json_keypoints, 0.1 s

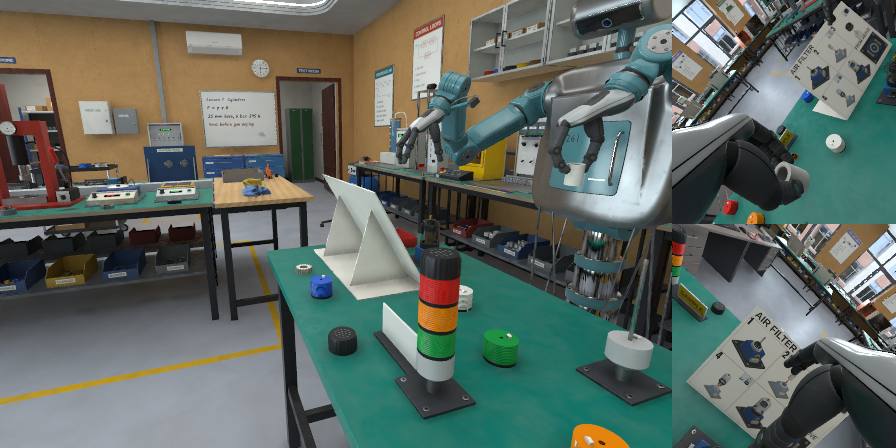R 549 -151 326, 0 0 -100, 100 0 0, 96, tips 15 -12 123, 21 106 124, 4 106 125. L 448 221 329, 0 0 -100, -94 34 0, 22, tips 15 -29 124, 21 -64 124, 5 -67 125. Base. Camera 1104 727 398, -31 -92 -25, -95 33 -2
{"right": {"points": [549.2, -150.9, 445.6, 491.2, -151.0, 325.6, 607.2, -150.9, 325.6], "thumb": [15.0, -12.0, 123.1], "index": [21.2, 105.6, 124.3], "middle": [4.0, 106.3, 125.3]}, "left": {"points": [447.6, 220.9, 449.0, 428.1, 228.2, 329.0, 467.6, 213.9, 329.1], "thumb": [15.5, -28.6, 123.6], "index": [20.8, -63.8, 124.5], "middle": [4.8, -67.2, 124.8]}, "base": [0.0, 0.0, 0.000]}

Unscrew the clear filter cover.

{"right": {"points": [548.9, -151.4, 445.6, 490.9, -151.5, 325.6, 606.9, -151.4, 325.6]}, "left": {"points": [447.7, 220.2, 449.1, 435.3, 225.0, 329.1, 460.8, 215.8, 329.2], "thumb": [16.0, -37.6, 121.5], "index": [21.1, -59.0, 123.1], "middle": [4.1, -63.2, 123.9]}, "base": [3.5, 15.5, -0.017]}
